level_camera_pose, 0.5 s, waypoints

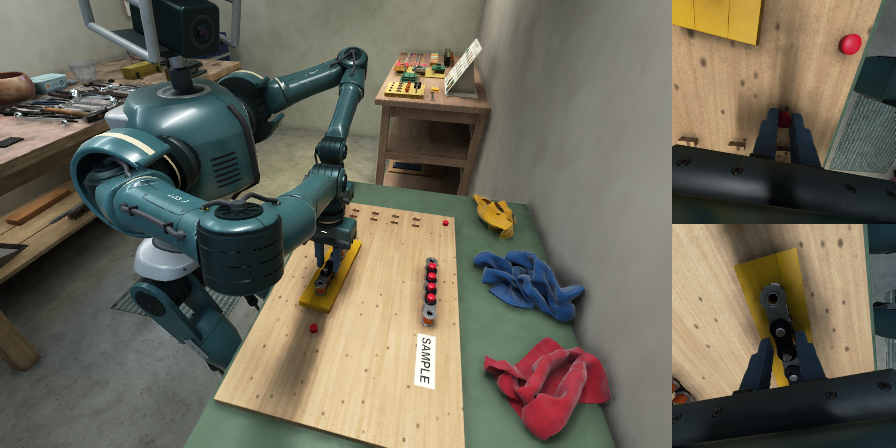R -12 520 560, 1 100 0, -93 1 36, 27. L -6 562 790, 0 100 0, -94 0 34, 15. Base. Camera 1444, 1 59 81, 100 -1 0
R497630390501600500407501536027 L498641448500600500406500534015 B500500500

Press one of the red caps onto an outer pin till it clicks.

R495614379500600500413500550027 L500630435500600500406500534000
